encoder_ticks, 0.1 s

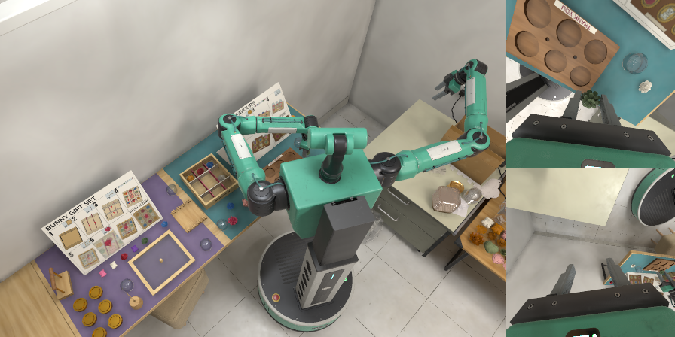R joints 86 89 -73 64 -69 95 106, 475 -751 281, 28 37 -89, -79 61 0, 62. L joints 86 9 -97 109 83 -84 151, 420 -76 105, 0 0 -100, 77 -64 0, 37. Torso joints 650. Base. Camera -562 411 1630, 53 -11 -84, -25 -97 -2
3027,3063,1222,2780,1261,3131,3259,62,3021,2150,941,3291,2993,1097,3769,37,650,0,0,2048

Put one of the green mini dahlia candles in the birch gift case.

3028,3063,1223,2779,1260,3132,3258,62,3032,2256,928,3375,2991,1101,3779,0,649,0,0,2048
